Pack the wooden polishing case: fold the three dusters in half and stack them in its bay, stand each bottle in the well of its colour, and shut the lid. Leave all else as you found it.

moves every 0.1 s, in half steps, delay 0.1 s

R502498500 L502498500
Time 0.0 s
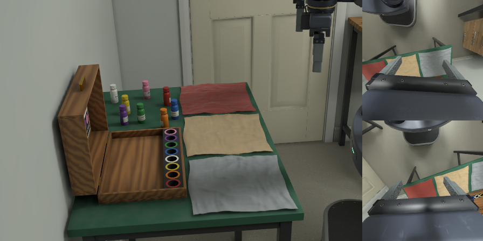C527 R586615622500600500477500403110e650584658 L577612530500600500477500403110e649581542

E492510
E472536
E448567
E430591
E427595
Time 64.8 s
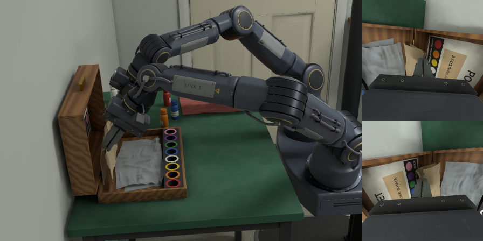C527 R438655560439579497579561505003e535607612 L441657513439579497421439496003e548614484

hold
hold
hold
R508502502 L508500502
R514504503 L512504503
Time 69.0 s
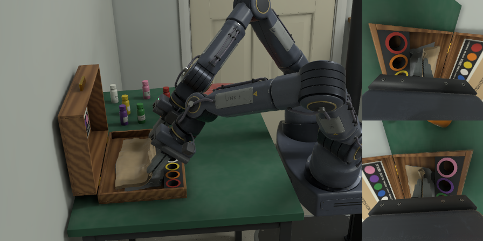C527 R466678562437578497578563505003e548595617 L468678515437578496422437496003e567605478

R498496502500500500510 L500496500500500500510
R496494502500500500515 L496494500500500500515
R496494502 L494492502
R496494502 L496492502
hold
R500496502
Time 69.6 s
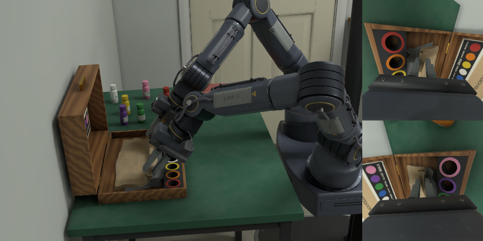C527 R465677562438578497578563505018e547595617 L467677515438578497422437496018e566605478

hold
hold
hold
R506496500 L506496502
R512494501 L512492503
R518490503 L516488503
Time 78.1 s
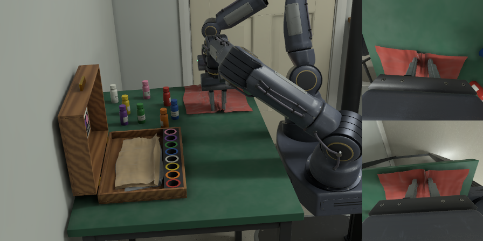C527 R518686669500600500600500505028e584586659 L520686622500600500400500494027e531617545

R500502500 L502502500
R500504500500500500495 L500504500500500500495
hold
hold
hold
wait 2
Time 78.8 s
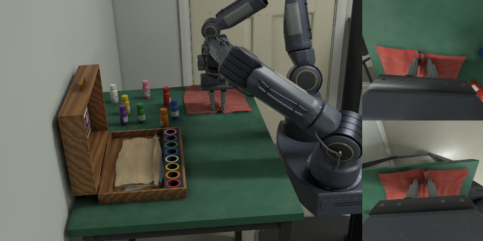C527 R518686669500600500600500505024e583586659 L519686622500600500400500494023e531618545

R502504498500500500495 L502504498500500500495
hold
R502504498500500500494 L502504498500500500495
hold
R502504498500500500495 L502504498500500500496
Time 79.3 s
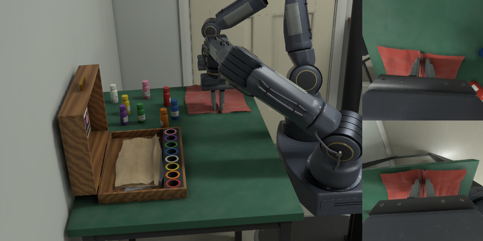C527 R518686669500600500600500505015e583586659 L519686622500600500400500494014e531617545

hold
L502504498500500500497
hold
R502504498500500500497 L502504498500500500497
hold
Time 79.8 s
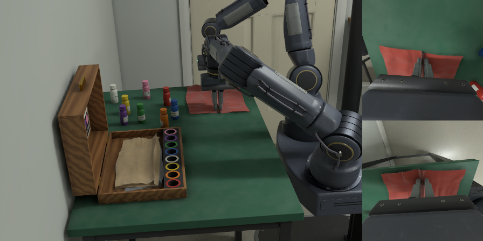C527 R518686669500600500600500505010e583586659 L519686622500600500400500494006e531617545

R502504498500500500495
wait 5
R502500498 L504500498
R500496498 L504496498
R500490498 L504490500
R500484498 L504484500
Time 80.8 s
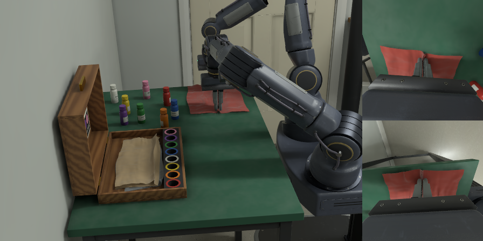C527 R518686669500600500600500505003e584586659 L520686622500600500400500494003e531617545

R500482498 L502482498
R500482498 L502482498
R500478498 L502480498
R502472498 L502474498
R502464498 L502466498
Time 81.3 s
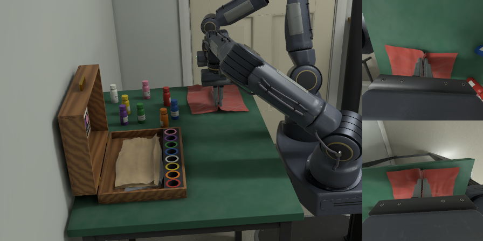C527 R517682669500600500600500505003e586586659 L520682622500600500400500494003e532615545

R502460498 L502460500
R502460498 L502458500
R502458498 L502458498
R502460498 L502460498
R500458498 L502458498e504494502
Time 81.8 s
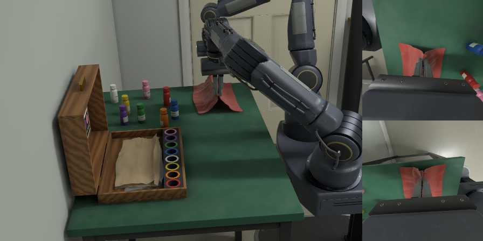C527 R517671669500600500600500505003e590585658 L520671622500600500400500494003e535612545

R500454496500500502500 L502454496
R500452492500500504500 L500454492500500502500
R501450488500500506500 L500450490500500506500
R501450486500500506500 L499452486500500508500
R499454482500500508500 L497454482500500508500
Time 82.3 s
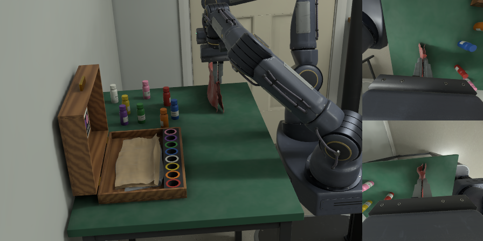C527 R517659668497600500600503505003e595585658 L520659621498600500400498494003e538608545

R497456476500500510500 L497456476500500508500
R498464462500500510500 L498464460500500510500
R497474446500500510500 L499474446499500512500
R497482434500500510500 L499482434500500510500e515480439
R499486430500500510500 L499486428500500508500e515484433
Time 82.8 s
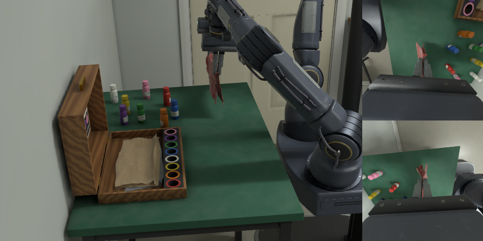C527 R516649659489599499599511505003e601585659 L519649612489599500401489494003e543602537

R501490428500500508500 L499490428500500508500
R501492428500498508500 L501492430498500508500
R501492428500500508500 L502492426498500506500
R502492426500500506500 L502492426500500506500
R500492424500500506500 L500494426500500506500
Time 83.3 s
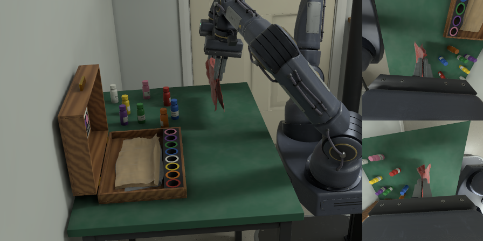C527 R516646640482598499598518505003e603586660 L518646593482598499402482495003e550597519

R500494426500500506500 L499494428500500506500e543488438
R499496430498500508500 L499494428500500506500e547490442
R499496428498500508500 L501496428500500506500e555488447
R500494426500498506500 L502496426498500506500e562486451
R500494426500498506500 L498494426498500508500e570486457
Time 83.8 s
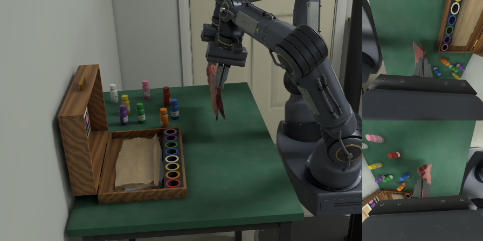C527 R515645620476597499597524505003e598586660 L518645573476597499403476495003e563593502

R497494428500500508500 L495494428500500508500
R495494428500500508500 L495494428500500508500
R493496434498500508500 L493494434500498508500
R489496435498500508500 L491496435500498508500
R485494439500500508500 L487496439500500508500
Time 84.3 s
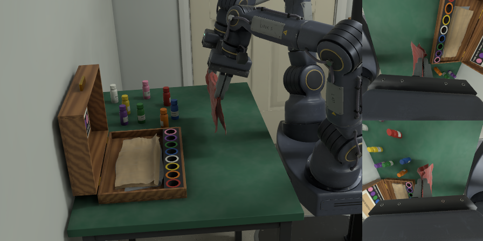C527 R514644601470595499595530505003e588585656 L516644554470595499405470494003e584589494

R481494441500500508500 L481494441498500508500
R475494443500500510500 L475494441498500508500
R471496445500500510500 L471494443500500508500
R469496446498500508500 L469496446500500508500
R466496448498500508500 L466496448500500508500
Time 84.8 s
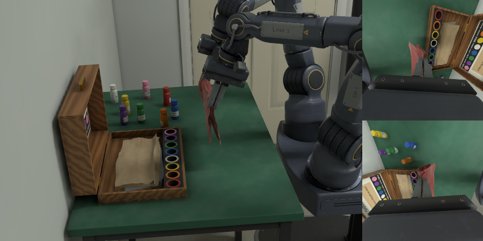C527 R507643584463593499593537505003e575584648 L510643537463593498407463495003e599586499

R464496450500500508500 L464496450500500508500
R466498452500500508500 L466496452500500508500
R470498459 L470498459
R475496471500500506500 L475498469500500504500
R487498485 L487498483
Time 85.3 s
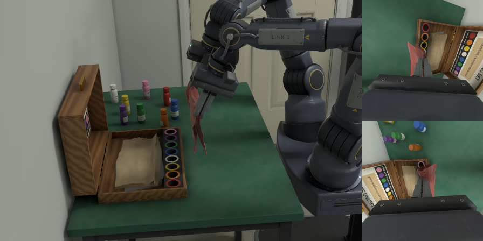C527 R498643571458591498591542505003e565586638 L501643524458591498410458495003e599586498

R498498496
hold
hold
hold
hold
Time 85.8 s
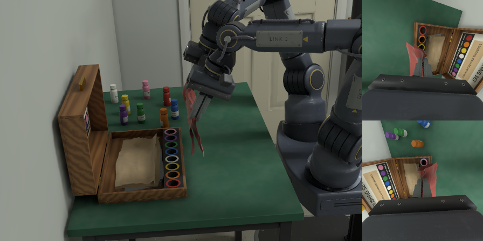C527 R496642569456590498590544505003e563586636 L499643522457590498410457495003e598586498

hold
hold
hold
hold
hold
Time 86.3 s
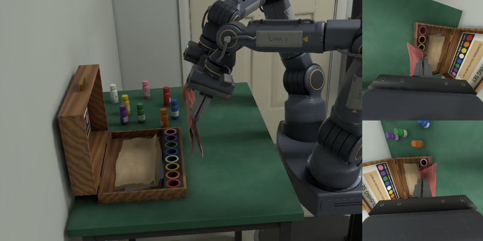C527 R496642569456590498590544505003e563586637 L499643522457590498410457495003e598586498

hold
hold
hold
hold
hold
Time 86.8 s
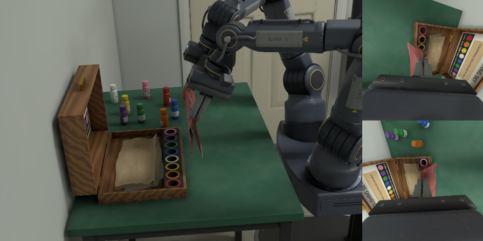C527 R496642569456590498590544505003e563586637 L499643522457590498410457495003e598586498

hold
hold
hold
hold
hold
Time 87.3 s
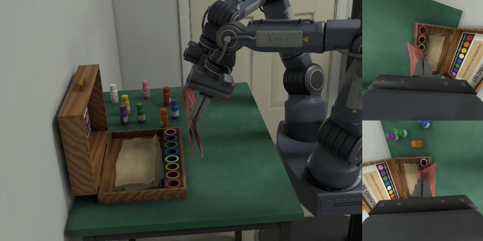C527 R496642569456590498590544505003e563586637 L499643522457590498410457495003e598586498

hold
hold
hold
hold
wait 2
R488498497500500502500 L488498497500500504500
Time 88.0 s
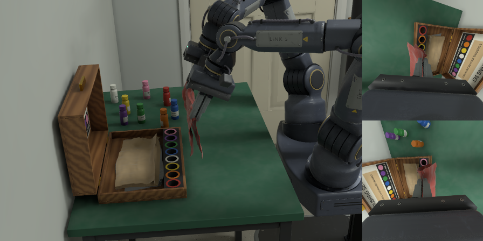C527 R496642569456590498590544505003e563586637 L499643522457590498410457495003e598586498

R472498493500500504500 L472498493500500506500
R459500488500498506500 L459500488500500506500
R449500488500498508500 L451500488498500508500e452520464
R447500487500500510500 L447500485498498510500
R447500485500500510500 L447502485500498510500
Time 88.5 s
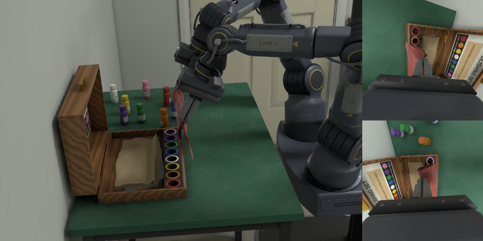C527 R487642566453588498588547505003e559588633 L490643520453588498412453495003e590589492

R449502486498500508500 L448502490500500510500
R447502487498500508500 L447502487500500510500
R446502491500500508500 L444502489500500508500
R446502491500500508500 L446504491498500508500
R446504493500500508500 L446504495498500508500
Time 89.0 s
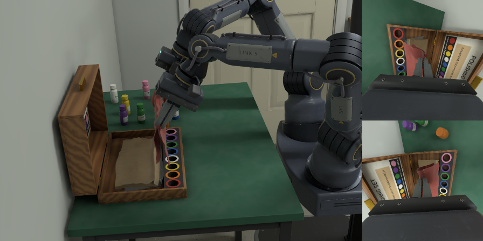C527 R472643563447585497585553505003e551592627 L475644516446584497416446495003e578594487

R450504496500500508500 L450504496500500506500
R454504498 L454504498500500506500
R456504500500500504500 L456504498500500506500
R458506500500500506500 L458506500500500506500
R458506500 L460508498e460524496
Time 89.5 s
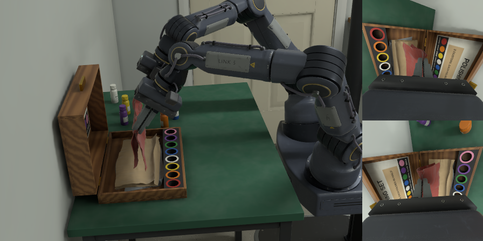C527 R458645561443582497582557505003e544597621 L461646514442581497419442495003e567600485

R458508500498500504500 L458508500500500504500e458526498
R458510498498500504500 L458508500500500504500e462524502
R460510498500500504500 L460510498500500504500
R460512500500500504500 L460512498500500504500
R466514500 L466514498
